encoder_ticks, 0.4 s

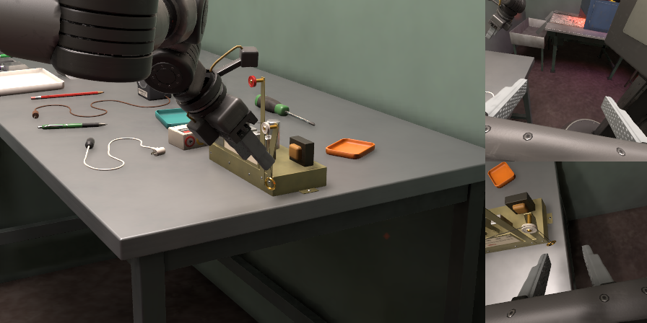R joints 74 66 -80 109 -59 -38 -48, 591 -457 93, 63 -13 -77, -21 -98 0, 47. L joints 46 44 -34 130 -63 27 -116, 351 89 222, -28 -90 -33, -95 31 -6, 110. Torso joints 694. Camera -213 -1271 457, 66 69 -31, 72 -69 0
2891,2801,1135,3285,1382,1617,1501,47,2572,2553,1657,3530,1334,2354,727,110,694

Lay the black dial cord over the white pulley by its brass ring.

2989,2839,1159,3427,1193,1659,1672,101,2572,2552,1656,3530,1333,2354,727,110,694
